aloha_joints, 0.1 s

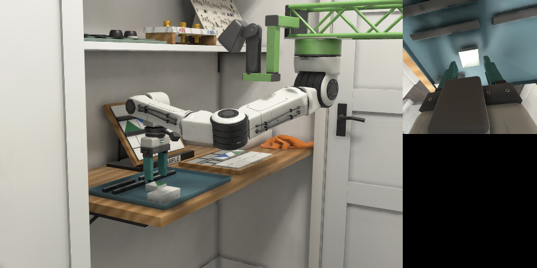R joints -81 74 81 91 -74 -99 -12, 743 279 56, 0 0 -100, 8 -100 0, 63. Torso joints 395. Base. Camera -282 1457 438, 58 -80 -16, -81 -58 1
[-1.411, 1.292, 1.411, 1.582, -1.291, -1.730, -0.206, 0.67, 0.395, 0.000, 0.000, 0.000]

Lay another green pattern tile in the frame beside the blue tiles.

[-1.412, 1.288, 1.414, 1.581, -1.287, -1.727, -0.205, 0.67, 0.395, 0.000, 0.000, 0.000]
